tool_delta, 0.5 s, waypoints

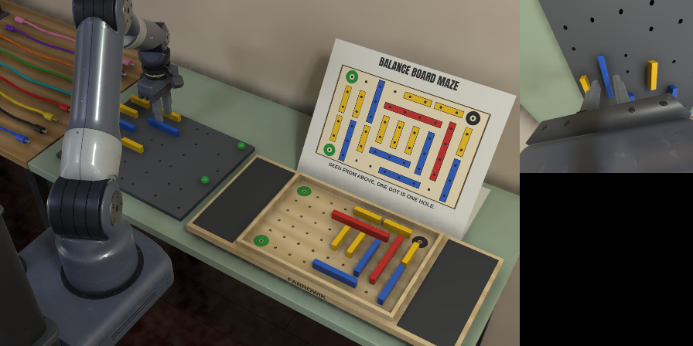R -271 1057 1367, 0 100 -2, -51 -2 -86, 26. Base. Camera 1130, -1 68 73, 100 2 0

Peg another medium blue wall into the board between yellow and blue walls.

R490497513501499509500 B500500500
